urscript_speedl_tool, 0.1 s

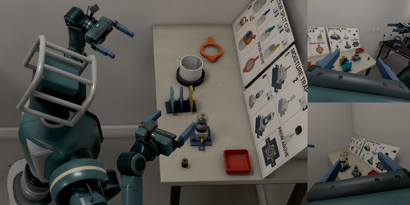R 74 1055 870, 57 12 81, 81 -20 -55, 110. L -103 1120 1277, 84 17 -51, -53 10 -84, 110. Base. Camera 2274, 1 75 67, 100 -1 0

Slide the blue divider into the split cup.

speedl(in_tool([0.000, 0.000, 0.000, 0.00, 0.00, 0.00]), a=5) # right
rq_move(0) # right
speedl(in_tool([0.000, 0.000, 0.000, 0.00, 0.00, 0.00]), a=5) # left
rq_move(0) # left
set_base([0.064, 0.133, -0.31])
